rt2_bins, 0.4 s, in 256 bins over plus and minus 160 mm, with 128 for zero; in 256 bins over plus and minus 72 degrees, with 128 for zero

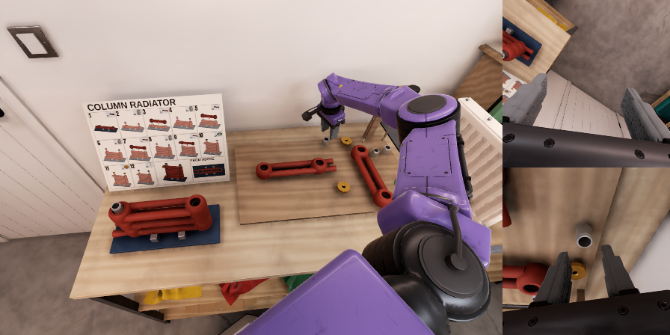R 506 -650 80, -3 -26 -97, 99 -12 0, 40. L 469 372 460, 0 0 -100, 0 100 0, 94. Base. Head -33 52. Camera 113 -41 695, 52 -34 -78, -54 -84 0

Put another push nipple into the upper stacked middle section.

0 129 129 105 128 128 128 147 128 128 128 128 128 128 0 128 128 128 128 128
